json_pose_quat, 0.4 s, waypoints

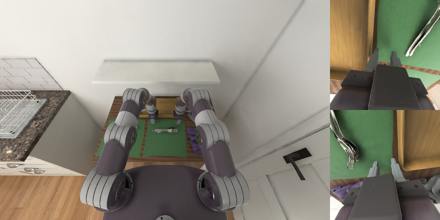R 542 -106 28, 1 0 -100, 100 1 1, 35. L 545 96 30, -1 1 -100, -100 0 1, 35. Base. Head 0 52. Camera 20 0 838, 61 0 -79, 0 -100 0
{"right": {"position": [0.542, -0.106, 0.028], "rotation": [0.003, 0.703, 0.711, 0.004], "gripper": 0.035}, "left": {"position": [0.545, 0.096, 0.030], "rotation": [0.000, -0.707, 0.707, 0.006], "gripper": 0.035}, "base": [0.000, 0.000, 0.000], "head": [0.001, 0.908]}

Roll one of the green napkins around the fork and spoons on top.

{"right": {"position": [0.543, -0.106, 0.013], "rotation": [0.002, 0.703, 0.711, 0.003]}, "left": {"position": [0.546, 0.096, 0.014], "rotation": [0.001, -0.707, 0.708, 0.005]}}
